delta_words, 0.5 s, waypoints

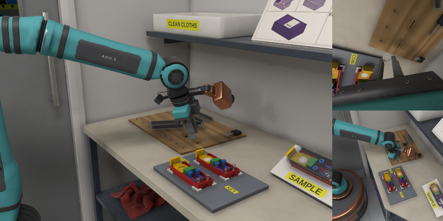R 82 412 1032, 30 94 18, 25 -26 93, 22. Camera 482, -1 31 95, 100 2 0

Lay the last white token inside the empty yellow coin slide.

R left 33 up 1 near 140 tipnear 3 cw 33 tipleft 18 close 1
